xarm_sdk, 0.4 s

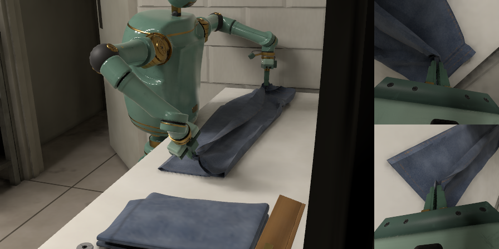R 308 -437 65, -2 65 -76, 34 72 60, 4. L 340 506 67, 0 -17 -98, -36 92 -16, 5. Base. Camera 872 -1826 700, -36 87 -33, 93 37 -4
right.set_servo_cartesian([308.1, -436.7, 64.7, 141.7, -13.5, 165.0])
right.set_gripper_position(32)
left.set_servo_cartesian([340.4, 506.2, 67.1, -170.5, -3.4, -159.5])
left.set_gripper_position(38)
base.move(0.0, 0.0, 0.0)

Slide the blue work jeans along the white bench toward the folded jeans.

right.set_servo_cartesian([295.2, -438.6, 64.6, 142.0, -12.9, 165.5])
right.set_gripper_position(9)
left.set_servo_cartesian([334.5, 509.3, 66.1, -171.0, -3.2, -159.6])
left.set_gripper_position(0)
base.move(0.0, -0.2, 0.0)
